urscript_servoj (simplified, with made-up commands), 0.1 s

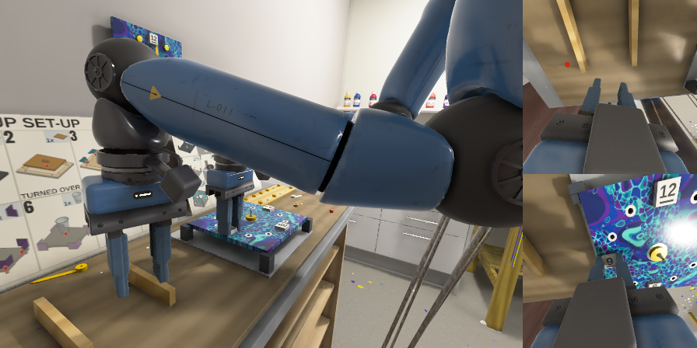R joints -39 17 79 0 -96 40, 438 76 921, 0 0 -100, -1 -100 0, 23. L joints 15 -3 110 0 -107 -34, 396 303 949, 0 0 -100, -32 -95 0, 34. Torso joints 816. Base. Camera 145 461 1136, 49 -85 -21, -86 -51 5
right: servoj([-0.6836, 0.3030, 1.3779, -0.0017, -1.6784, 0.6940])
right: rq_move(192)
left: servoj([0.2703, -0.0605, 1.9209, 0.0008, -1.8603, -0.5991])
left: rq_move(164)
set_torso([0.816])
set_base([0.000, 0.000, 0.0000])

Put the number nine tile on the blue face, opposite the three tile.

right: servoj([-0.6829, 0.3002, 1.3861, 0.0019, -1.6886, 0.6935])
right: rq_move(165)
left: servoj([0.2702, -0.0614, 1.9259, 0.0008, -1.8637, -0.5990])
set_base([0.000, 0.000, -0.0003])
